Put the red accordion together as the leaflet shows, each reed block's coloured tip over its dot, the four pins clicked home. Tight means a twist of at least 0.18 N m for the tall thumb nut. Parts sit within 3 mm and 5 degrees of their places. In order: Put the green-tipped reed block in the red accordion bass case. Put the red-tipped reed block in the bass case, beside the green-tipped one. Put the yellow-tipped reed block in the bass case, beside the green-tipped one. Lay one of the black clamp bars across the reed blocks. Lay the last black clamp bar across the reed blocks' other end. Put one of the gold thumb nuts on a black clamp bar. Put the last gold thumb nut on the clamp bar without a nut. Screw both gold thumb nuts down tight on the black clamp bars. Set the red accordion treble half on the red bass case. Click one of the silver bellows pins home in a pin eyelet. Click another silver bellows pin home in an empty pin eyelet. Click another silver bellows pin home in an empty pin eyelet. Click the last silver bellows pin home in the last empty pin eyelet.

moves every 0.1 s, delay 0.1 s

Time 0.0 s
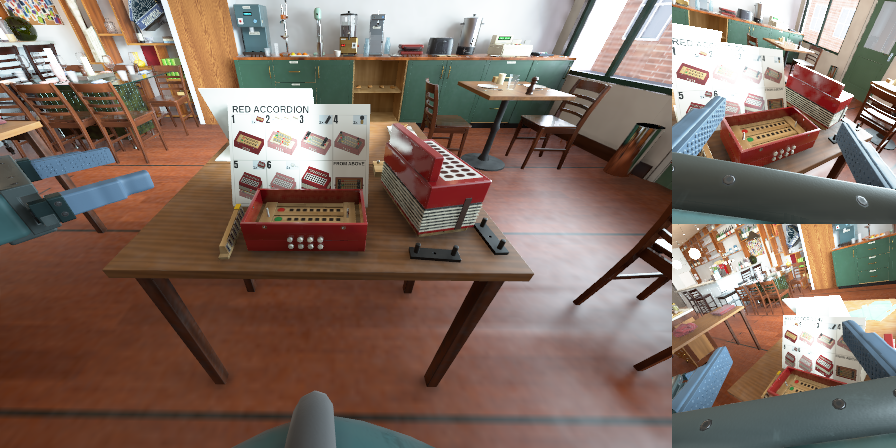C538 R536480326438506578578508562110e610540292 L430533324559507580580498441110e391598250 E496538

hold
R500498500 L500498500
R500492500e500492500 L500492500e500492500
R500484500e500483500 L500484500e500483500
R500476500e499477501 L500476500e499477501
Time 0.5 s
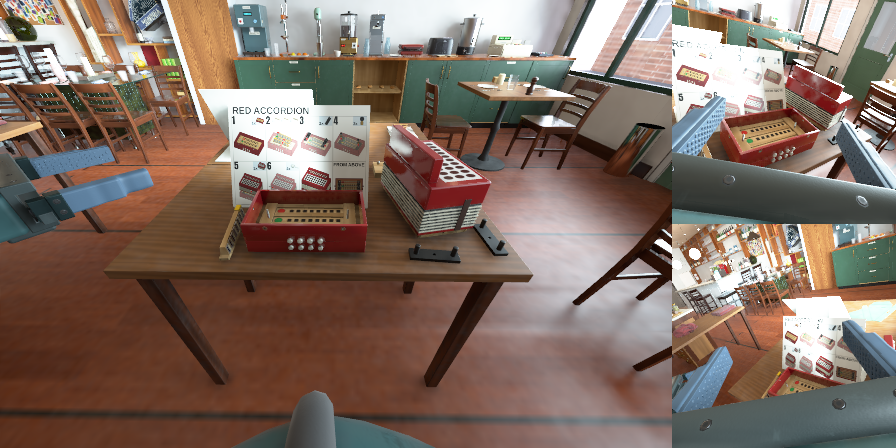C538 R536479326438506578578508562110e609539292 L430533324559507580580498441110e391597250 E496538

R500474500e498474502 L500474500e497474503
R500476500e499476501 L500476500e498476502
R500478500e500478500 L500478500e499478501
R500480500e501480499 L500480500e501480499
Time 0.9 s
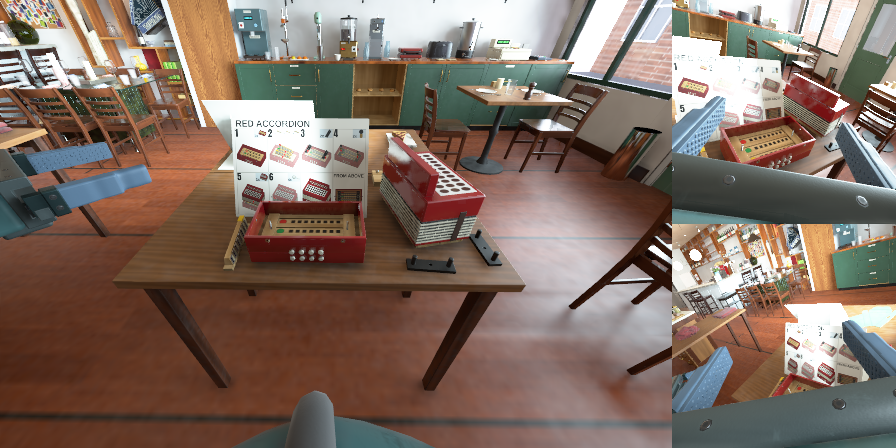C538 R536478326438507578578508562110e609538292 L430532325559507580580498441110e390596251 E496538

R500480500e501480500 L500480500e501480499
R500480500e500480500 L500480500e501480499
R500483500e502483498 L500483500e503483497
R500491500e502490497 L500491500e504490496
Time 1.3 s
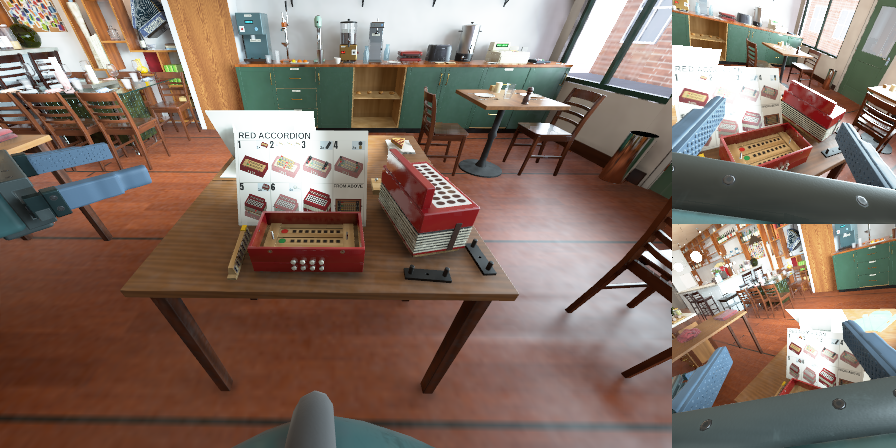C538 R536479326438507578578508562110e609539292 L430533325559507580580498441110e390597250 E496538

hold
hold
hold
hold
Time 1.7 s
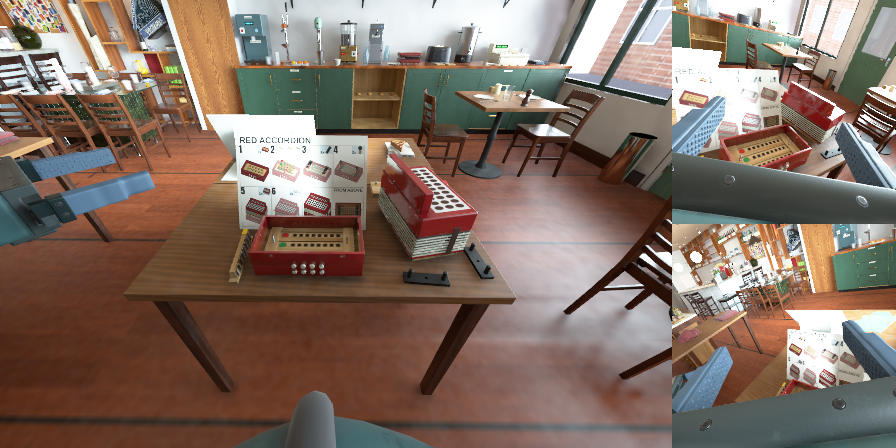C538 R536480326438506578578508562110e610540292 L430533324559507580580498441110e391598250 E496538

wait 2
B499501499
B499503497
B499504496
B498505495
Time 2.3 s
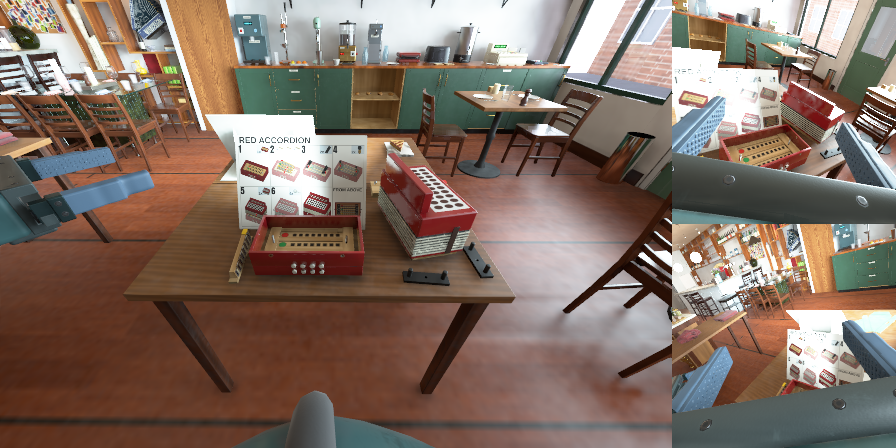C538 R536480326438506578578508562110e610540292 L430533325559507580580498441110e391597250 E496538

B497506494
B497507492
B497508491
B496510490
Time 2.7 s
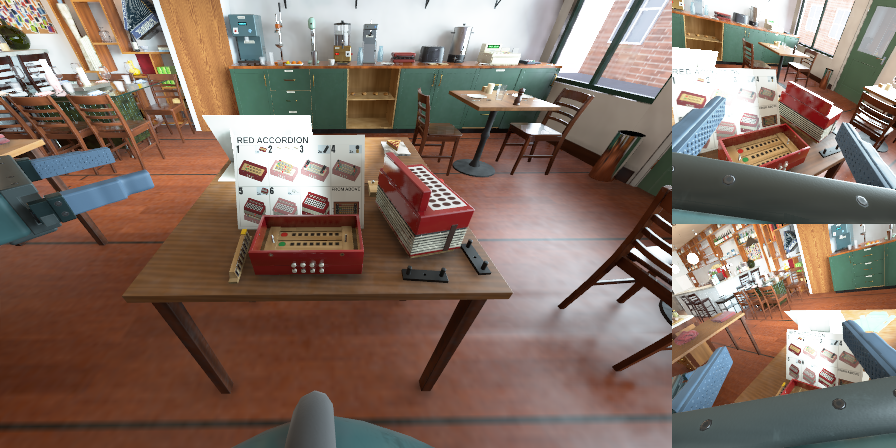C538 R536480326438506578578508562110e610540292 L430533325559507580580498441110e391597250 E496538

B495511489
B495512488
B495513487
B494514486
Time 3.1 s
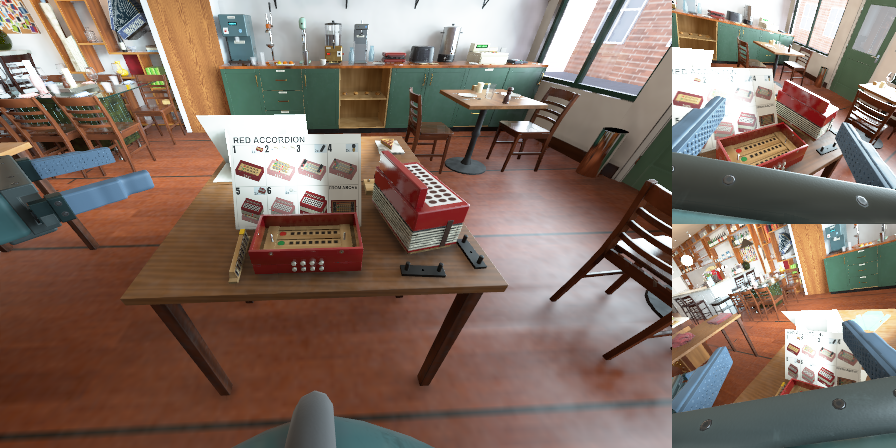C538 R536480326438506578578508562110e609540292 L430533324559507580580498441110e391597250 E496538

B493515484
B493517483
B493518482
B492519481
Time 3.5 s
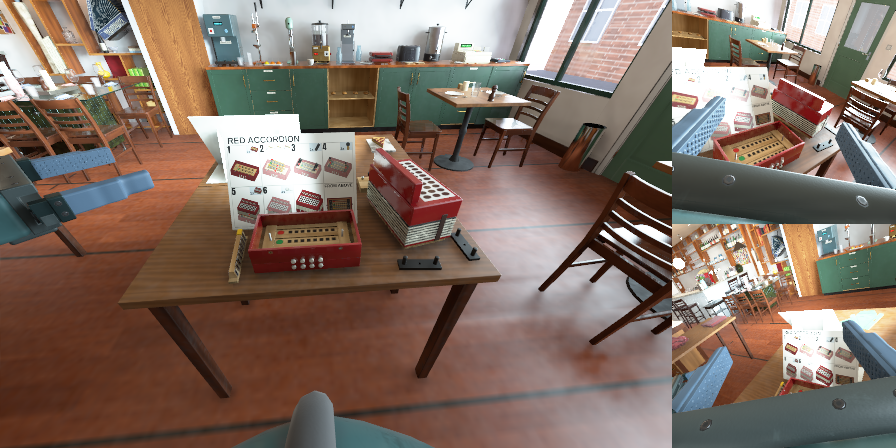C538 R536480326438506578578508562110e609540292 L430533325559507580580498441110e391597250 E496538

B492519480
B492521479
B491522478
B491523477
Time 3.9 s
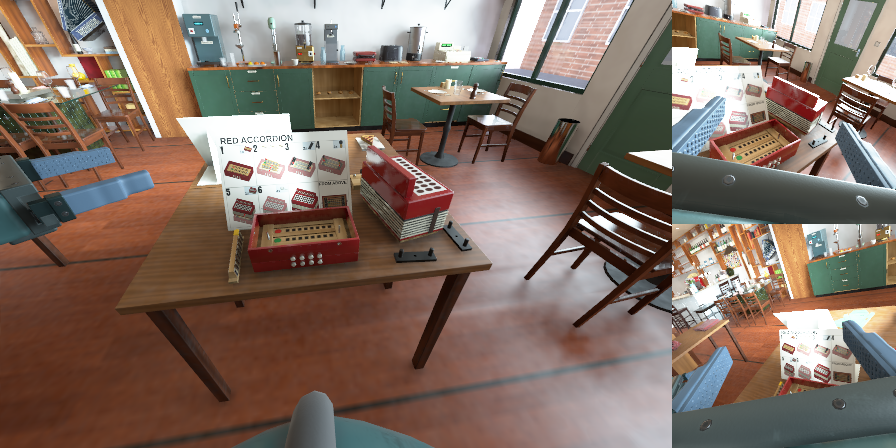C538 R536480326438507578578508562110e610540292 L430533324559507580580498441110e391597250 E496538

B490524475
B490525474
B489526474
B489527473
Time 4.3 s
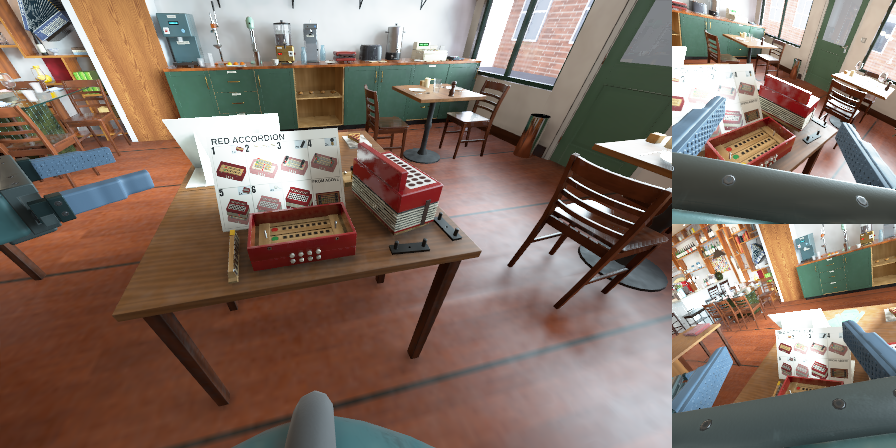C538 R536480326438506578578508562110e609540292 L430533325559507580580498441110e391597250 E496538

B489528472
B489529470
B488529470
B488530469
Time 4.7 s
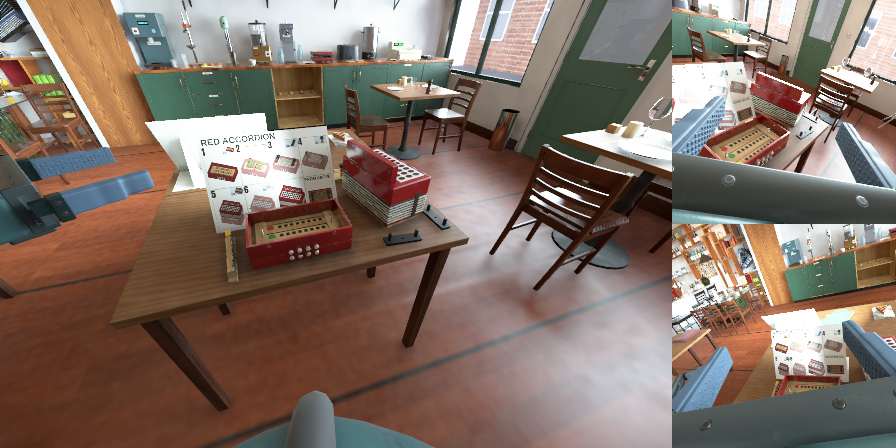C538 R536480326438506578578508562110e610540292 L430533325559507580580498441110e391597250 E496538

B488532468
B487533467
B487533467
B487534466
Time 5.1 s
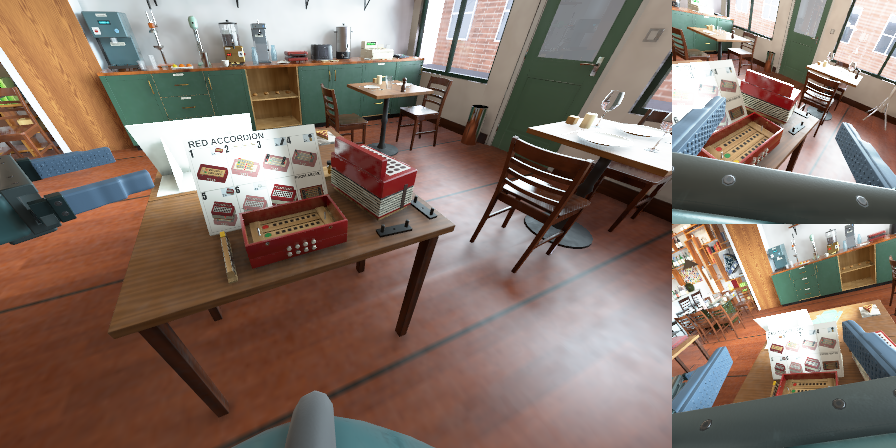C538 R536480326438506578578508562110e610540292 L430533325559507580580498441110e391597250 E496538

B486534465
B486535464
B486536463
B486537463
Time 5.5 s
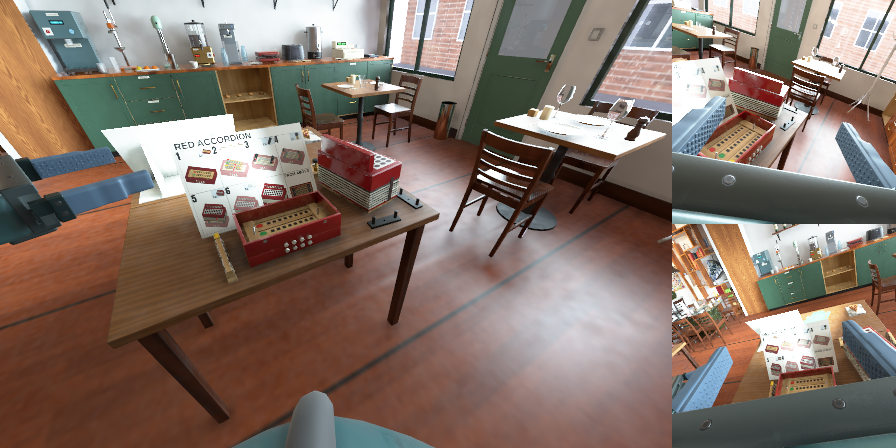C538 R536480326438506578578508562110e609540292 L430533325559507580580498441110e391597250 E496538

B485537463
B485538462
B485539461
B485539460
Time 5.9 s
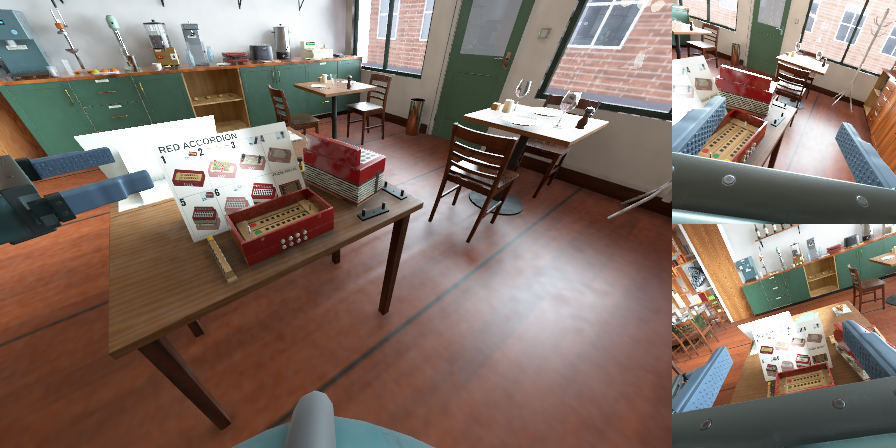C538 R536480326438506578578508562110e609540292 L430533325559507580580498441110e391597250 E496538

B485539460
B485540459
B484541459
B484541459
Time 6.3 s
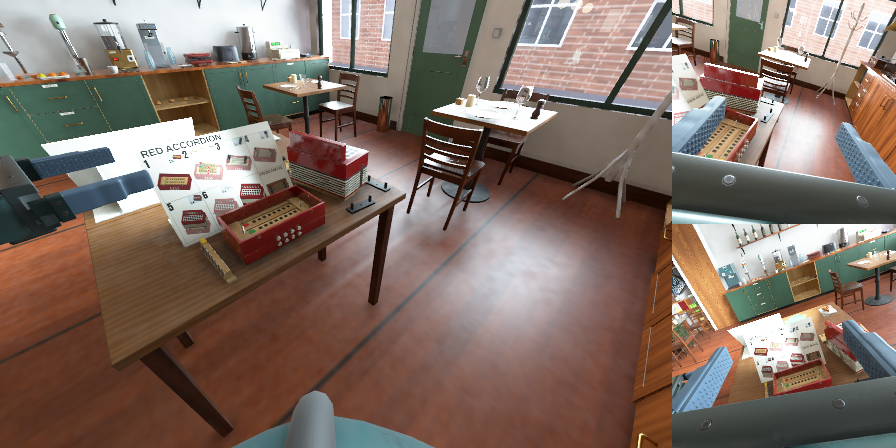C538 R536480326438506578578508562110e609540292 L430533325559507580580498441110e391597250 E496538

B484541458
B484541458
B484542458
B484542458
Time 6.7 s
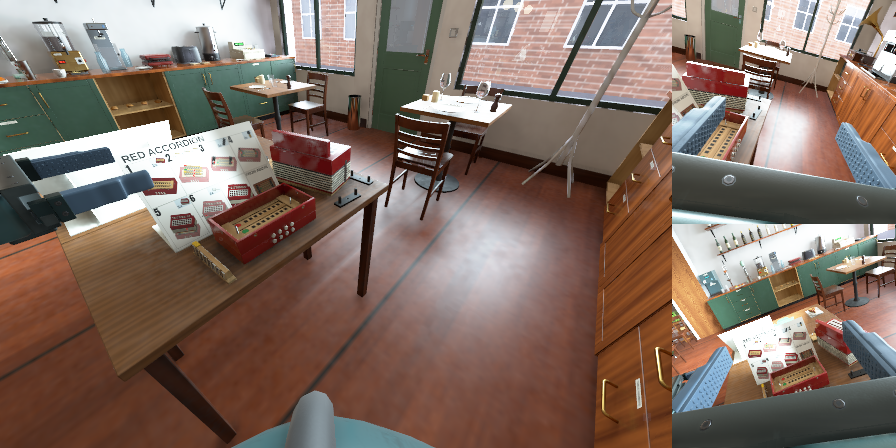C538 R536480326438506578578508562110e609540292 L430533325559507580580498441110e391597250 E496538

B484542457
B484543456
B483543457
B483543457
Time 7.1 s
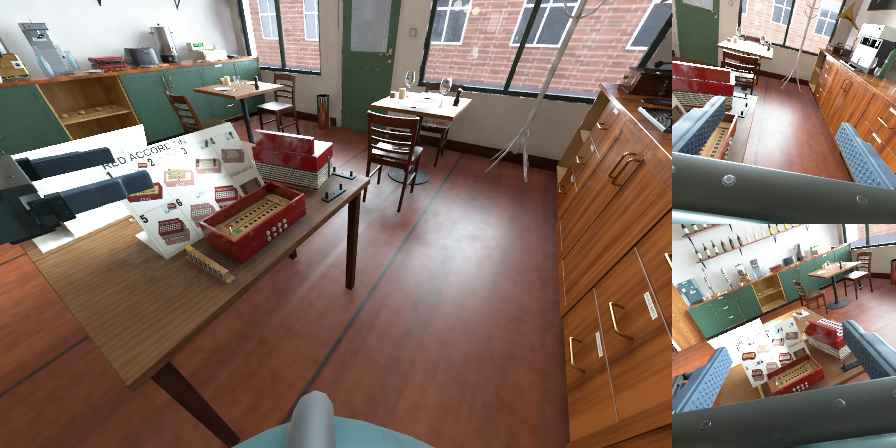C538 R536480326438506578578508562110e609540292 L430533325559507580580498441110e391597250 E496538

B483543457
B484543456
B484543456
B483543456
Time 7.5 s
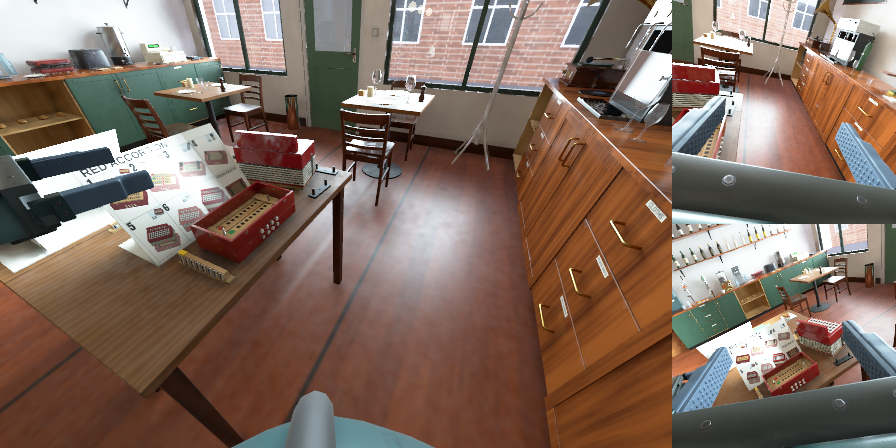C538 R536480326438506578578508562110e610540292 L430533325559507580580498441110e391597250 E496538

B483543456
B483544456
B484543457
B484543457
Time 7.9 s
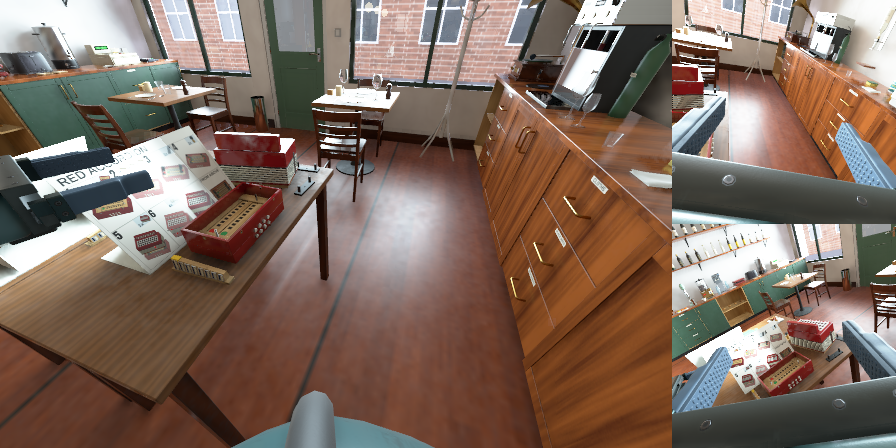C538 R536480326438506578578508562110e610540292 L430533325559507580580498441110e391597250 E496538

B484543457
B483543457
B483542457
B484542457
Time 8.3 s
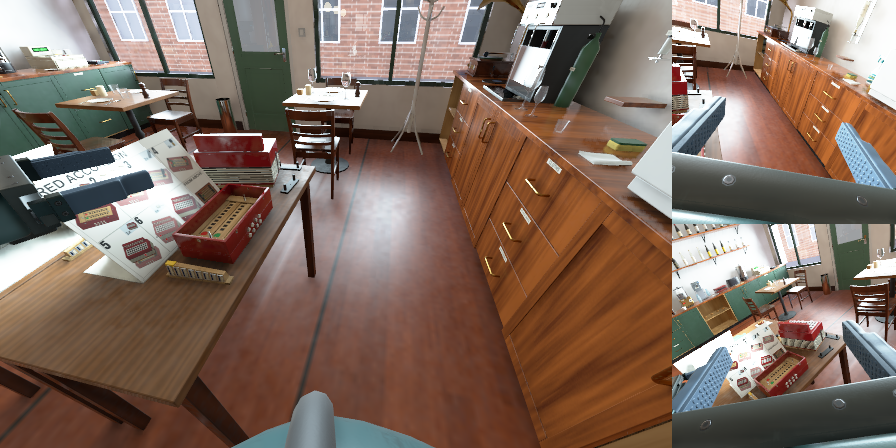C538 R536480326438506578578508562110e610540292 L430533325559507580580498441110e391597250 E496538

B484542458
B484542458
B484541458
B484541458
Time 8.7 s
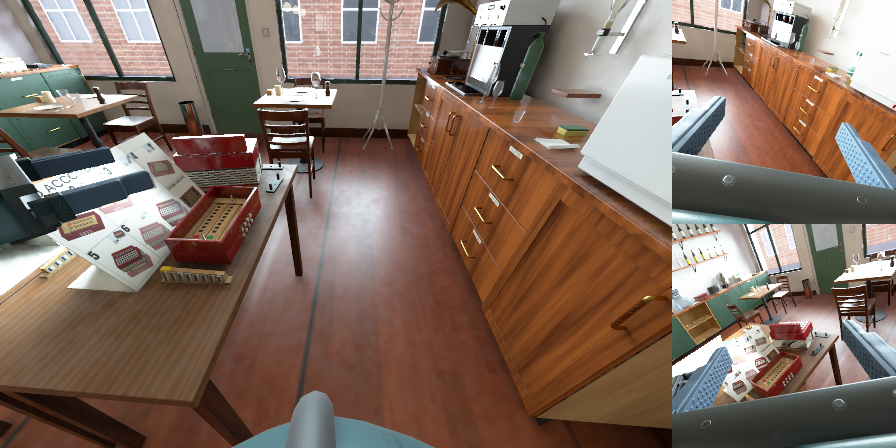C538 R536480326438506578578508562110e610540292 L430533325559507580580498441110e391597250 E496538

B484540459
B485539460
B485539460
B485539461
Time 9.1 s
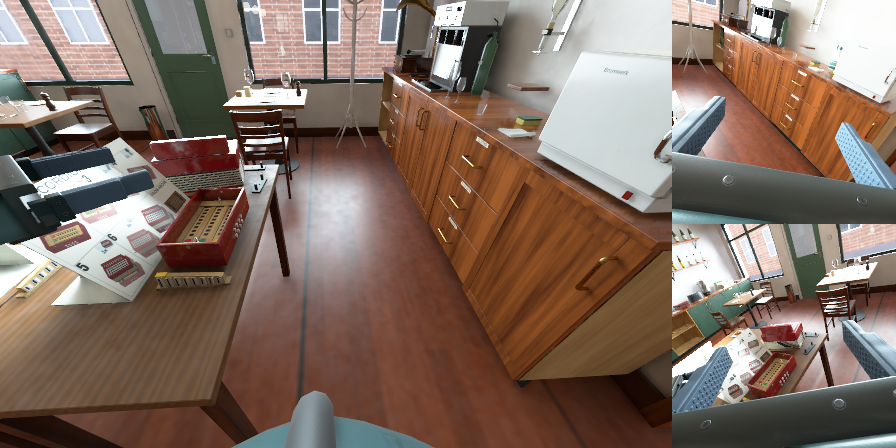C538 R536480326438506578578508562110e609540292 L430533325559507580580498441110e391597250 E496538

B485539461
B485538462
B485537462
B486536463
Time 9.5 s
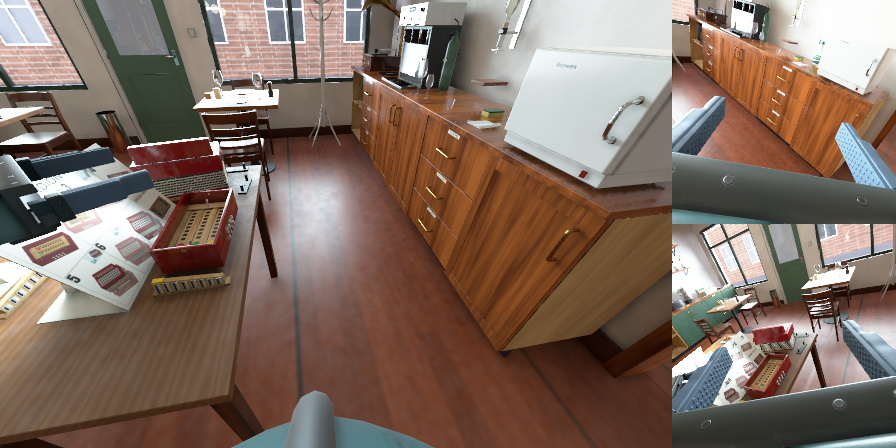C538 R536480326438506578578508562110e610540292 L430533325559507580580498441110e391597250 E496538

B486536464
B486536465
B486535465
B487533466
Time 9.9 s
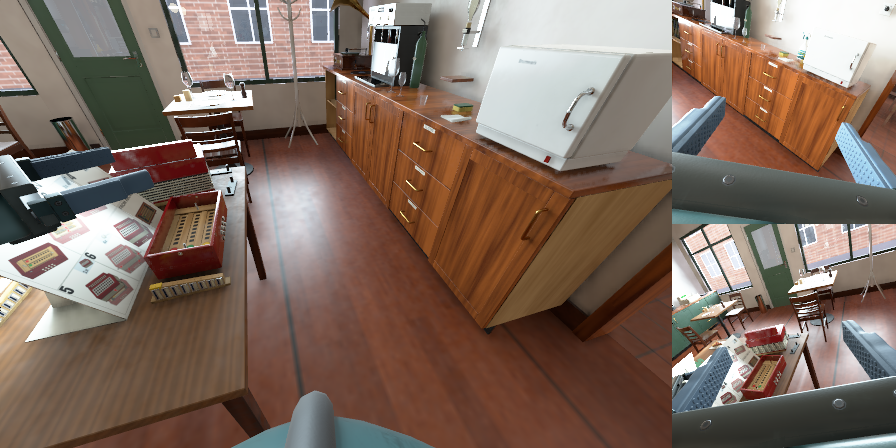C538 R536480326438506578578508562110e610540292 L430533325559507580580498441110e391597250 E496538

B487533466
B488532467
B488532468
B488530469
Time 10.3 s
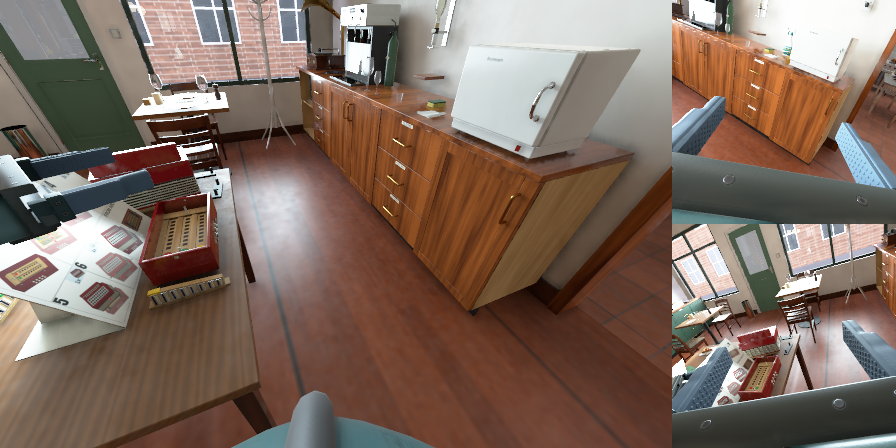C538 R536480326438506578578508562110e610540292 L430533325559507580580498441110e391597250 E496538

B488529470
B488528471
B489528472
B489527473
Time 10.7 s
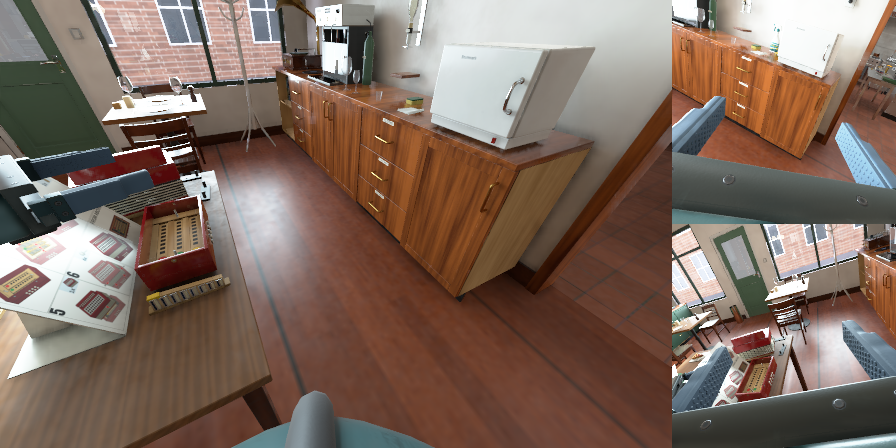C538 R536480326438506578578508562110e609540292 L430533325559507580580498441110e391597250 E496538

B490526474
B490525475
B490524475
B491523476
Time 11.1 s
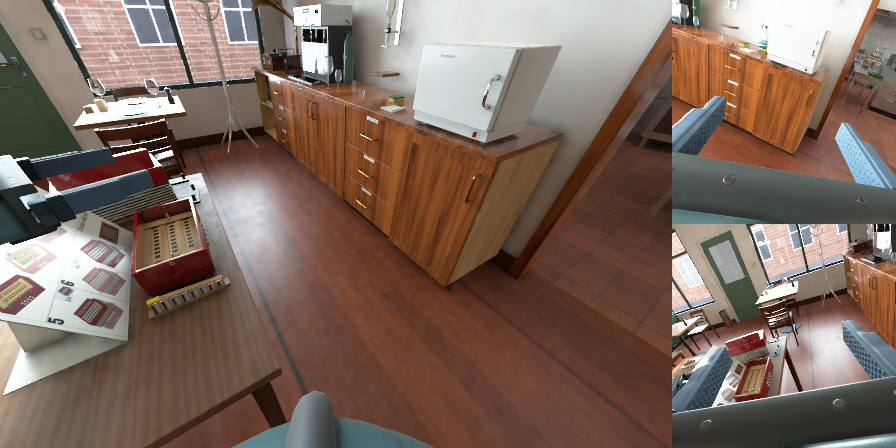C538 R536480326438506578578508562110e610540292 L430533325559507580580498441110e391597250 E496538

B491522478
B492521479
B492520480
B492518481
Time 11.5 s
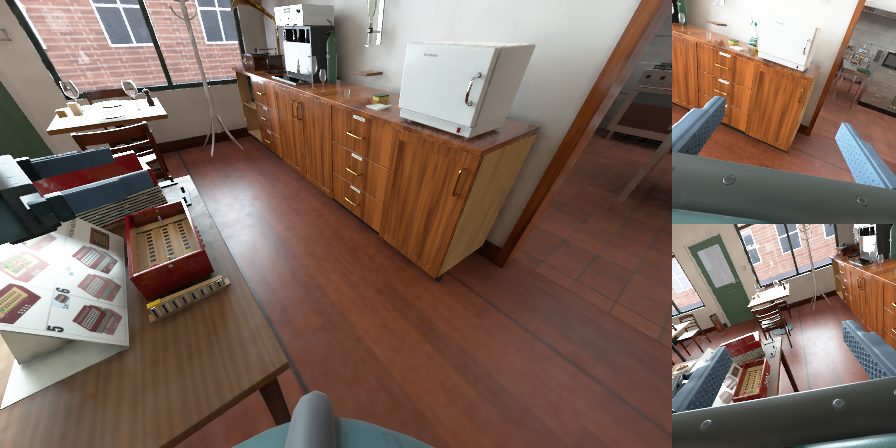C538 R536480326438506578578508562110e610540292 L430533325559507580580498441110e391597250 E496538

B492517482
B493516483
B494516484
B494515486
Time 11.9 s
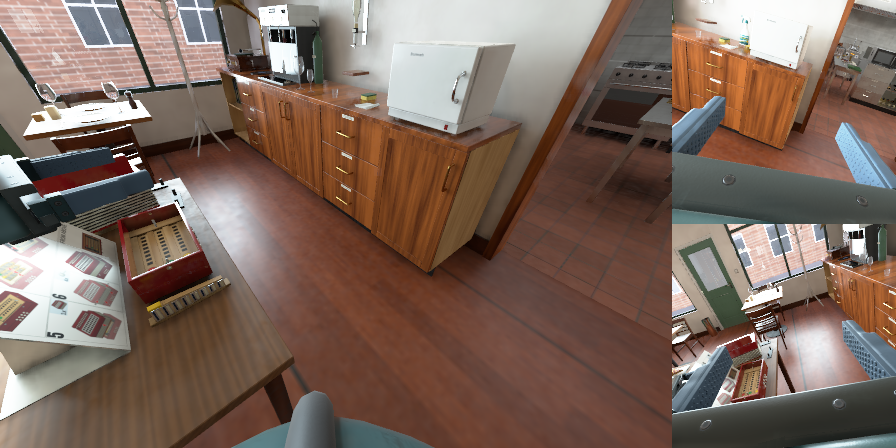C538 R536480326438506578578508562110e609540292 L430533325559507580580498441110e391597250 E496538

B495513487
B495512488
B496511489
B496509490
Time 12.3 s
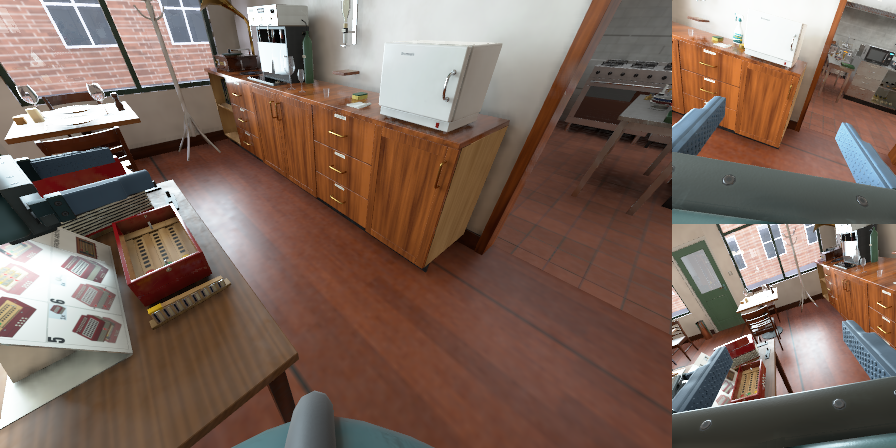C538 R536480326438506578578508562110e609540292 L430533324559507580580498441110e391597250 E496538

B496508491
B497507493
B498506494
B498505495
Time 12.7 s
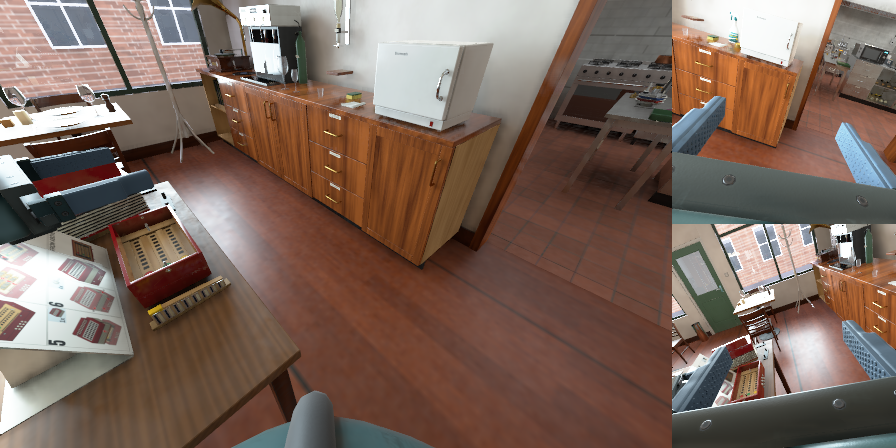C538 R536480326438506578578508562110e610540292 L430533325559507580580498441110e391597250 E496538

B498504496
hold
B500501499
hold
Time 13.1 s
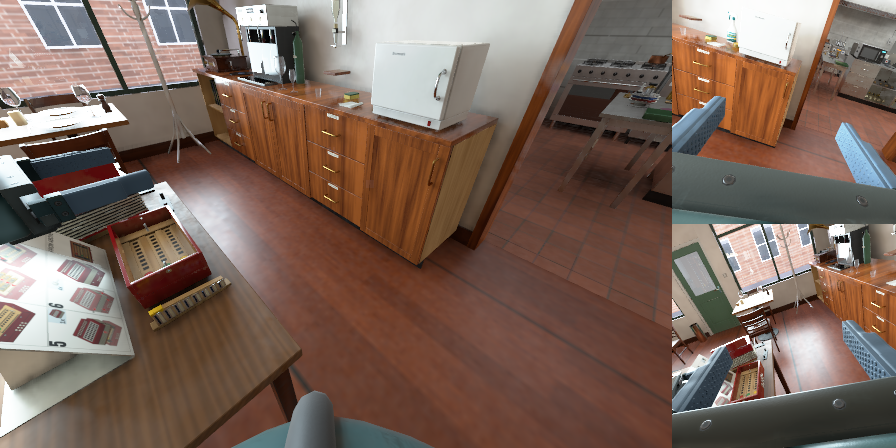C538 R536480326438506578578508562110e610540292 L430533325559507580580498441110e391597250 E496538

hold
hold
hold
L508500508
L517500516
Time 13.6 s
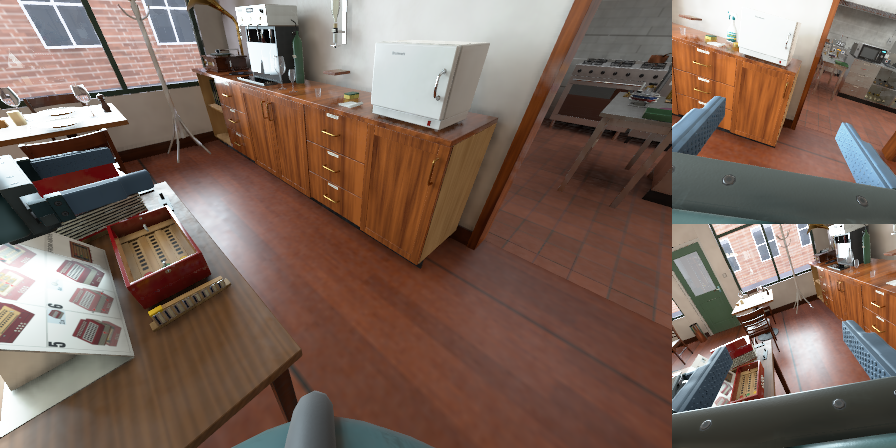C538 R536480326438506578578508562110e610540292 L431533326559507580580498441110e391597251 E496538

L525500523
L528500526
L525499523
L519500518
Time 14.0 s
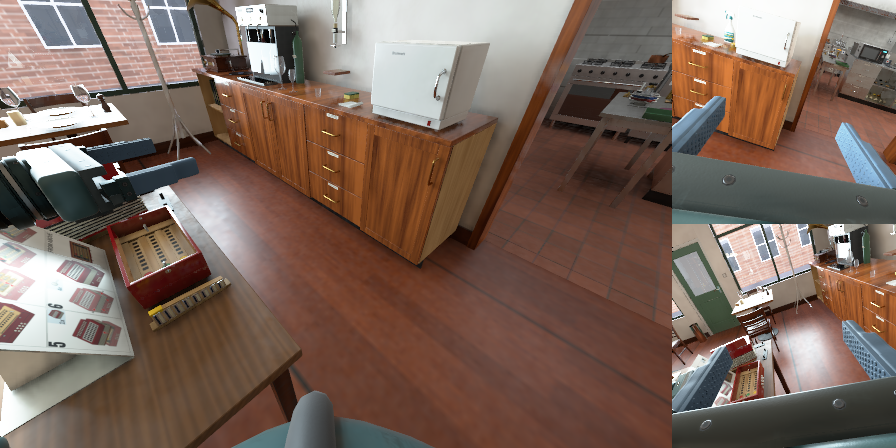C538 R536480326438507578578508562110e609539292 L442533336559507580580498441110e393595260 E496538

L510500509
L504500503
hold
hold
B500500501
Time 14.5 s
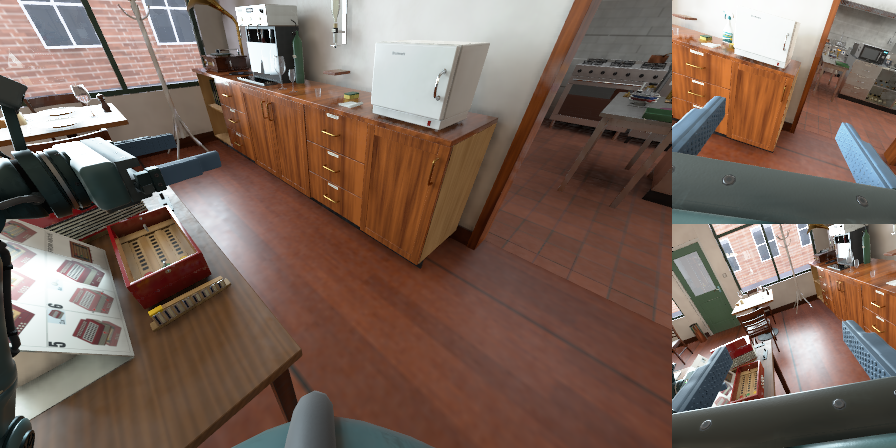C538 R536480326438506578578508562110e609539292 L445533338559507580580498441110e395595262 E496538

B501496510
B504491527
B507485545
B509480557
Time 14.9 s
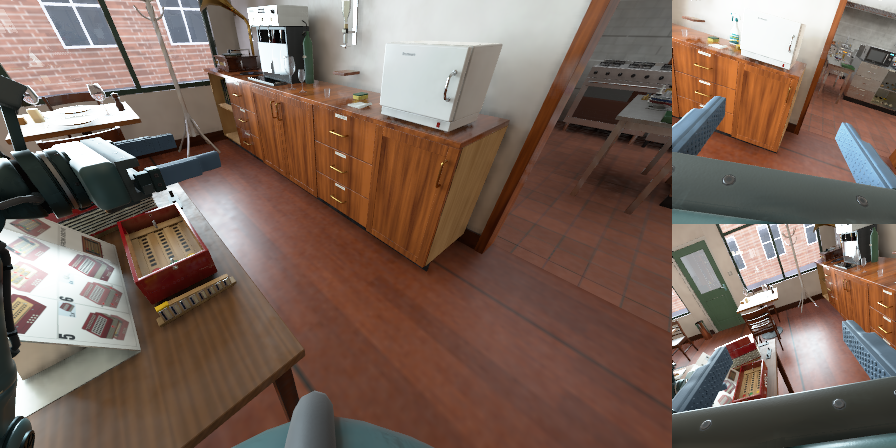C538 R536480326438506578578508562110e609540292 L445533338559507580580498441110e395595262 E496538

B509479561
B508480558
B506484548
B504489532
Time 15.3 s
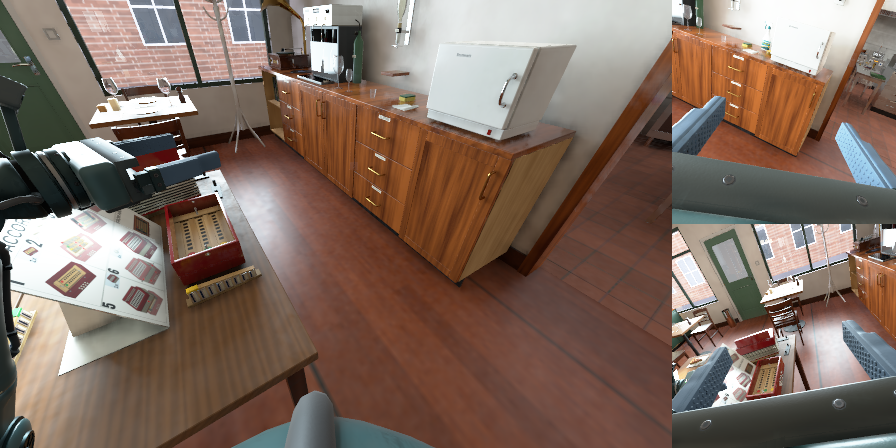C538 R536480326438507578578508562110e609539292 L445534338559507580580498441110e395595262 E496538

hold
hold
hold
hold
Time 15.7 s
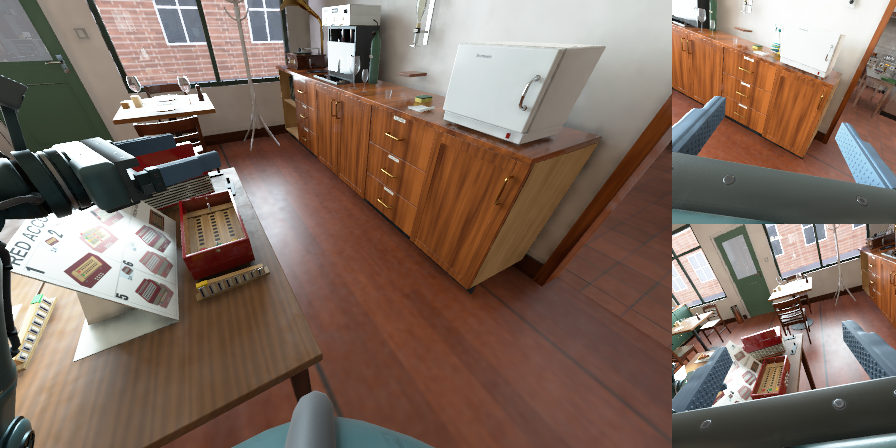C538 R536480326438506578578508562110e610539292 L445533338559507580580498441110e395595262 E496538

hold
hold
L499501499499499500460
L492506492496497502460
L483512485492494505460
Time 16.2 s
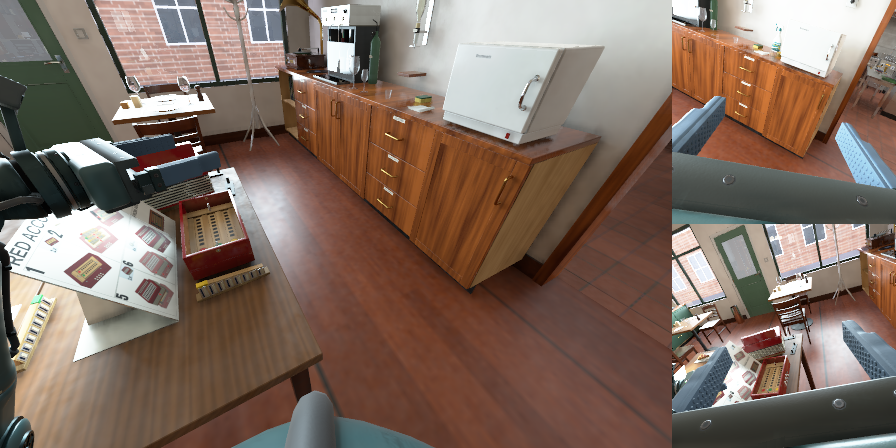C538 R536480326438507578578508562110e609539292 L444535337558510581582497442101e393594261 E496538

L468519484488490507460
L455524487484487509468
L449526486483487509500
L449525482484488508500e481491473
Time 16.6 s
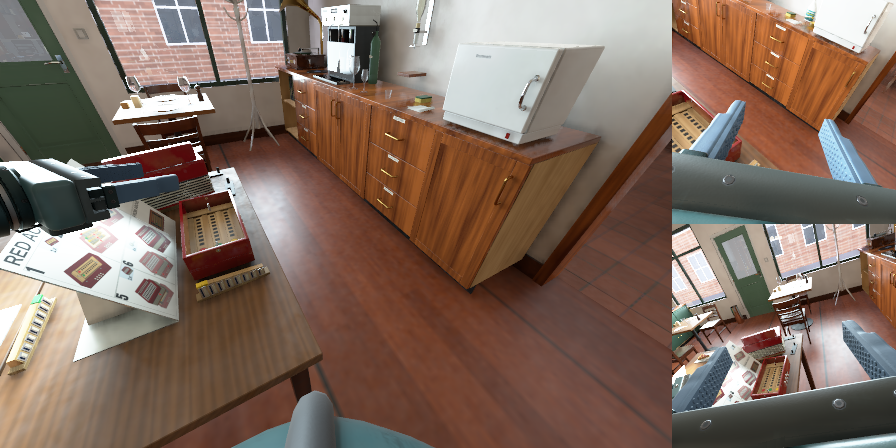C538 R536480326438506578578508562110e610540292 L427544330542533585590497457065e383589251 E496538

L450525478486488507500
L452525476486488506500
L457523476488489504500
L462521477489490503500
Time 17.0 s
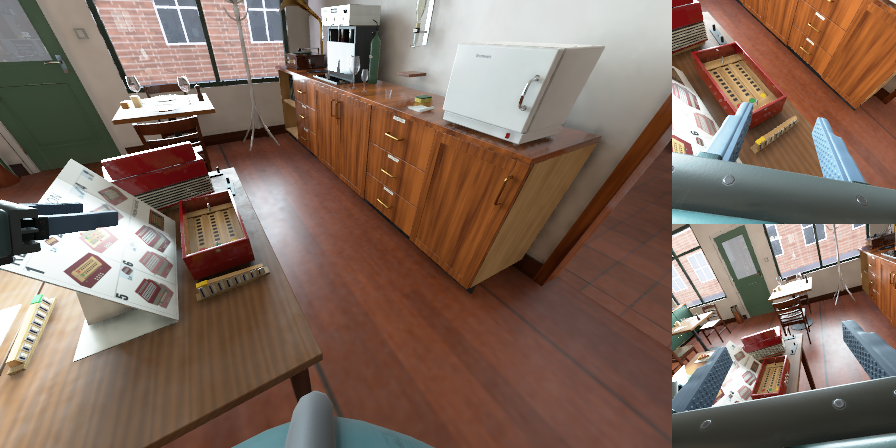C538 R536480326438506578578508562110e610539292 L407554320524552582596498473060e379589239 E496538

L467521478490491503500
L468522477490490503500
L466527474489488502500e502503469
L464532471488487502500e501499458
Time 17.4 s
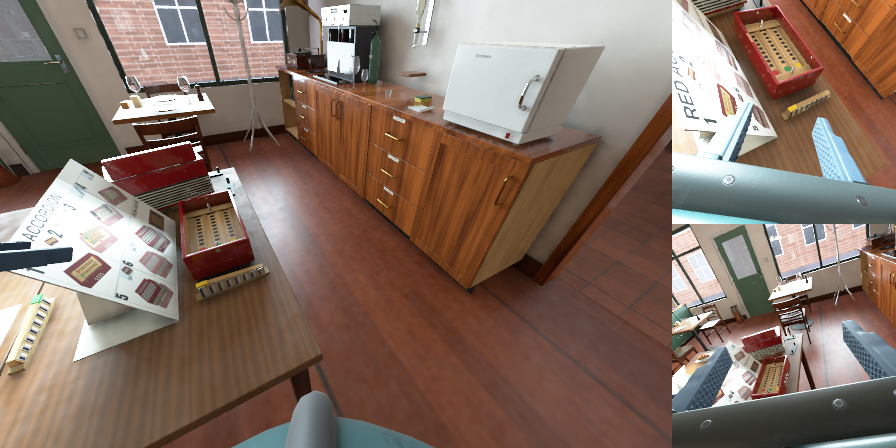C538 R536480326438506578578508562110e609539292 L392563310510564576599498488060e380591228 E496538

L464537471488485501500e505500457
L467540473488484500500e512506466
L470544477488483500500
L471544483490483500500
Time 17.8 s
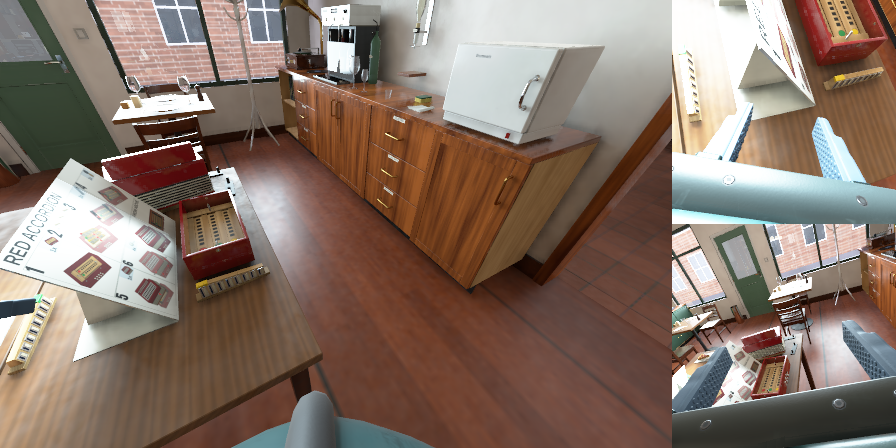C538 R536479326438506578578508562110e609539292 L378580298494577564599499511060e385593213 E496538

L465539495492485499500
L457533508494488499500
L454529516496490500500
L454527519498490500500
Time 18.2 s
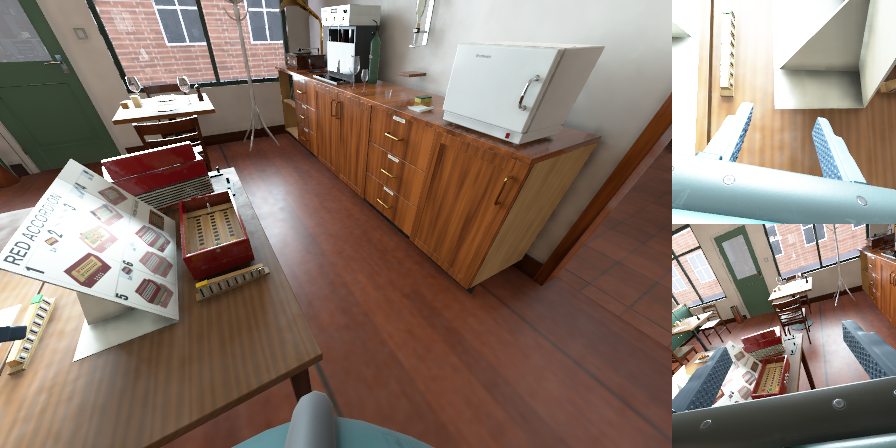C538 R536479326438507578578508562110e609539292 L361595300483582554595500530060e386593211 E496538

L455526519498490499500
L455526521498491499500
L456524525498492500500
L459522530499493500500
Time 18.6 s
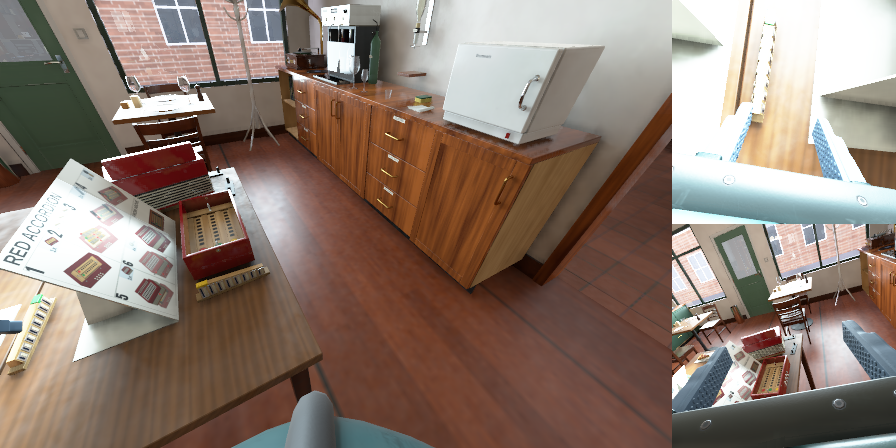C538 R536479326438507578578508562110e609539292 L342607308478585548591500542060e381590219 E496538

L465518537e489491536
L471514541500498501500
L478509537
L485505528
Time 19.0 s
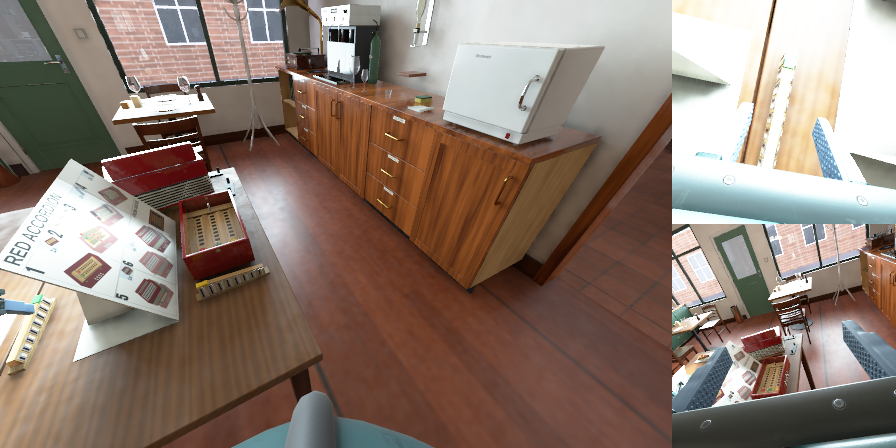C538 R536480326438507578578508562110e610539292 L330615323476585546589501546060e377586233 E496538

L492501516
hold
hold
hold
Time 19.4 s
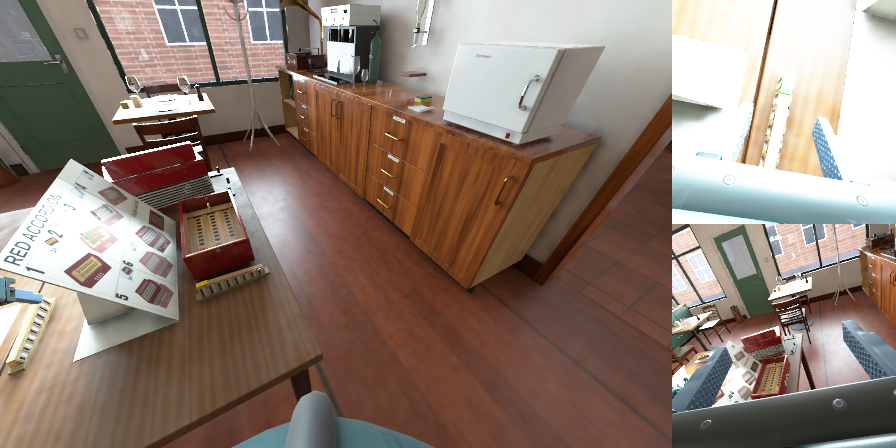C538 R536480326438506578578508562110e609540292 L328615327475585547589501546060e376585237 E496538

hold
hold
L500509500501500499474
L500519499
L501523498500501500500
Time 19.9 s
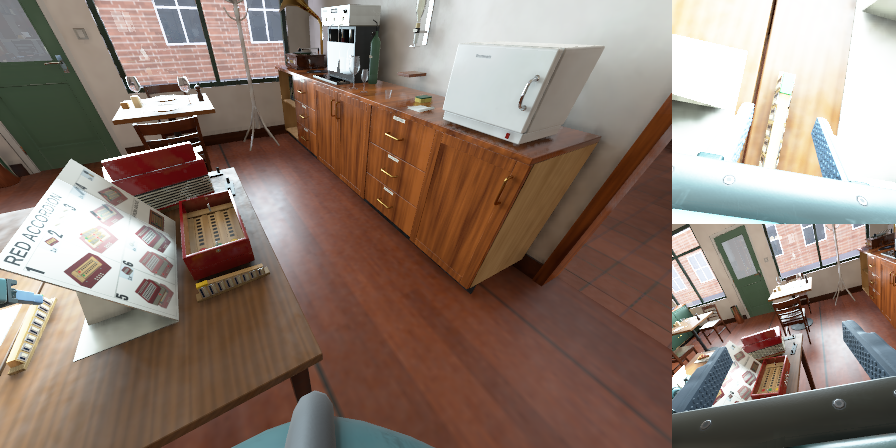C538 R536480326438506578578508562110e609540292 L328619327476585547589499546050e377586237 E496538

L501522499
L500521500
L500518500
L500511500
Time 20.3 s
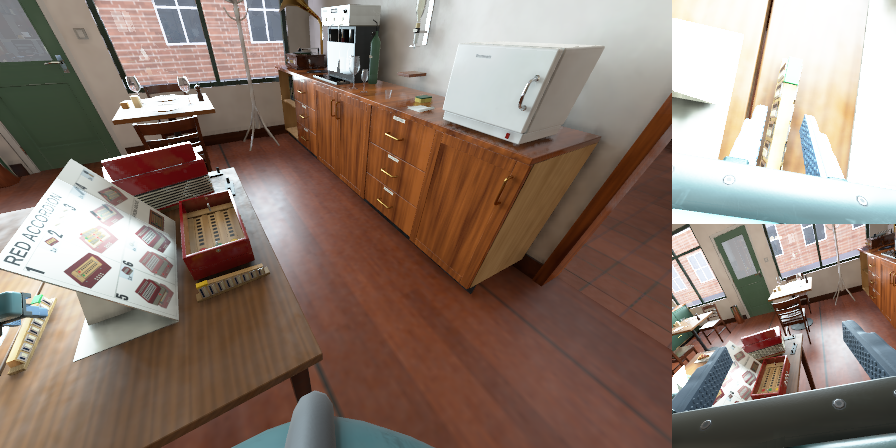C538 R536480326438507578578508562110e610539292 L328627326476585547589500545034e379588236 E496538

hold
hold
hold
L500500500500500500466
hold
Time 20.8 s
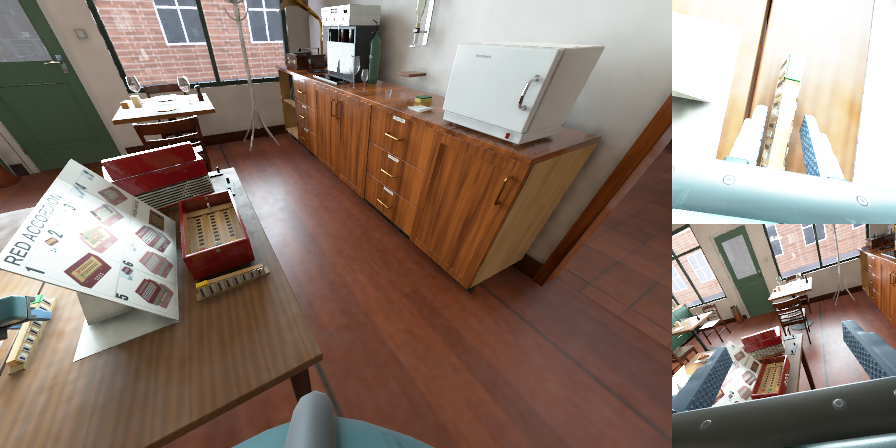C538 R536480326438506578578508562110e610540292 L328629326476585547589500545034e379589237 E496538

hold
hold
hold
hold
L502490497e500501498
